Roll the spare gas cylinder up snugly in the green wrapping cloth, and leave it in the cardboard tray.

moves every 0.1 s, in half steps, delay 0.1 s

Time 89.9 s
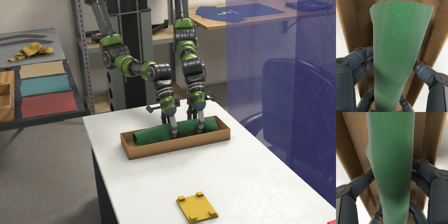C524 R496696624507600502470500595041t500472645i512529647m488530647e438643711 L521696632494600498531500405044t500530645i512470646m488469646e514635737

R500518498 L500518498
R500512500 L500512500
R500504502 L500504502
hold
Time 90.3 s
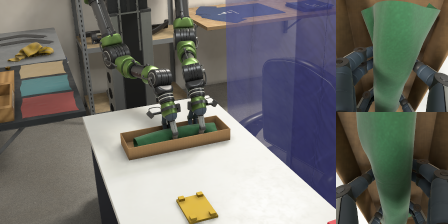C524 R497701623507600502470500595041t500472645i512529647m488530647e438643711 L521701631494600498530500405044t500530645i512470646m488469646e515633735

R499496504
hold
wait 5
R500498502t500509498i500492498m500491498 L499496504t500491498i500507498m500508498
Rt500502499i500498499m500497499 Lt500497499i500502499m500503499
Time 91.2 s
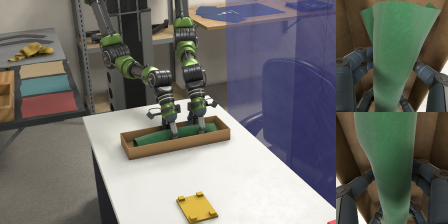C524 R497701623507600502470500595041t500472645i512529647m488530647e438643711 L521701631494600497531499405044t500530645i512470646m488469646e515633735

Rt500495500i500505500m500503500 Lt500504500i500496500m500497500
Rt500492500i500507500m500506500 Lt500506500i500494500m500495500
Rt500493501i500507500m500506500 Lt500506500m500495500
Ri500504500m500504500 Lm500497500
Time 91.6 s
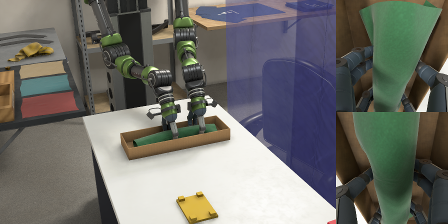C524 R497701623507600502470501595051t500466645i512533647m488533647e438642711 L521701631494600497531499405051t500535645i512466646m488466646e515633735

Rt500499500i500501500m500501500 L502500502t500501500
hold
hold
hold
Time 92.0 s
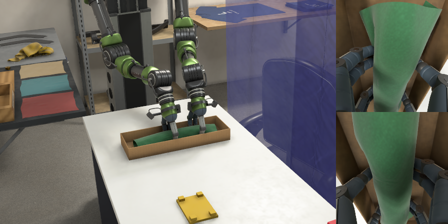C524 R497701623507600502470501595055t500464645i512536647m488536647e438642711 L521701631494600497531499405055t500537645i512465646m488464646e515633735

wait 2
R499496504 L500496502
R500494502 L500494502
R500492502t500494500i500506500m500506500 L500492502t500506500i500494500m500494500
R500490502 L500490502
R500486502 L499486504
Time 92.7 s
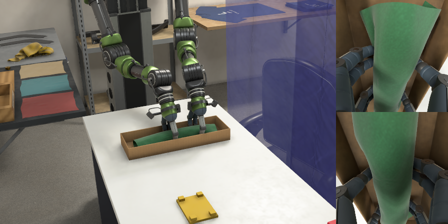C524 R497701623507600502470500595057t500462645i512537647m488537647e438643711 L521700631494600497531499405058t500538645i512463646m488463646e515633735

R500482502 L500482502
R500472502 L499472504t500502500
R500458502 L500458502
R499442504 L499442504
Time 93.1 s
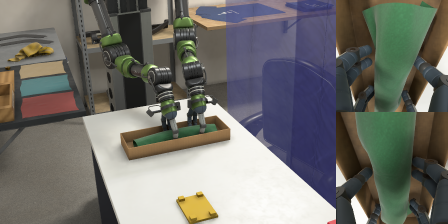C524 R497698623507600502470501595066t500458645i512541647m488541647e438643711 L521698631494600497531499405067t500542645i512459646m488459646e515634736

R499430506 L499430506
R498416512 L498416512
R496404518 L494402517
R493394523 L493392523
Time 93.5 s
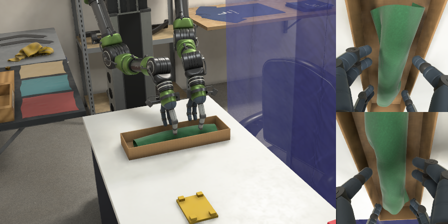C524 R496687624507600501470501595066t500458645i512541647m488541647e438643711 L521687632494600497531499405067t500543645i512459646m488459646e514635737

R492388527 L490388527
R493396525 L492398527
R494414521 L494416521
R495442513 L497444516
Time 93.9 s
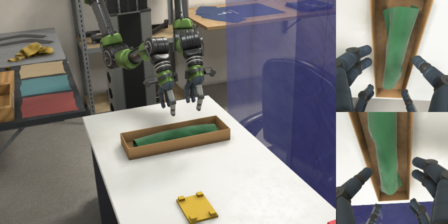C524 R495669628507600501470501595066t500458645i512541647m488541647e439642711 L520668635494600497531499405067t500543645i512459646m488459646e514635738

R498470508 L498470508
R499488504 L499488504
hold
hold
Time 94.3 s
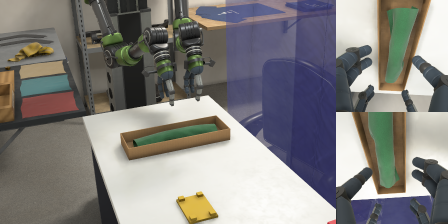C524 R495661629507600502470501595066t500458645i512541647m488541647e440642710 L519661637494600497531499405067t500543645i512459646m488459646e514635737

hold
hold
hold
hold
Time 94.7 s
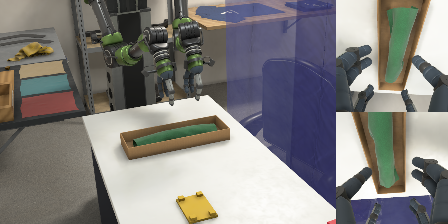C524 R495661629507600502470501595066t500458645i512541647m488541647e440641710 L519661637494600497531499405067t500543645i512459646m488459646e514635737

hold
hold
hold
